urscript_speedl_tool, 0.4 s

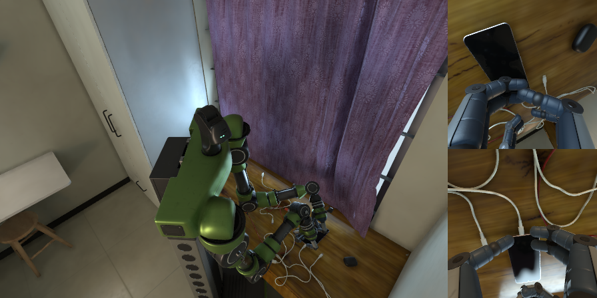R 307 1231 665, -4 100 5, -62 -6 78, 23, tips 0 -21 129, 12 19 131, -12 20 131. L 392 1214 715, 1 94 -35, 28 -33 -90, 0, tips 0 2 124, 12 -2 128, -12 -1 128. Base. Camera 1279, -6 64 77, 100 9 0

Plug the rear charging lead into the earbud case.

speedl(in_tool([-0.009, -0.033, -0.007, 0.00, 0.00, 0.00]), a=5) # right
rq_move(216) # right
set_thumb([0.000, 0.006, -0.004]) # right
set_index([0.000, -0.004, -0.002]) # right
set_middle([0.000, -0.006, -0.004]) # right
speedl(in_tool([0.051, 0.042, -0.005, 0.13, 0.29, 0.15]), a=5) # left
rq_move(255) # left
set_thumb([0.000, 0.017, 0.010]) # left
set_index([0.000, -0.017, 0.009]) # left
set_middle([0.000, -0.014, 0.009]) # left
set_base([0.000, 0.000, 0.000])
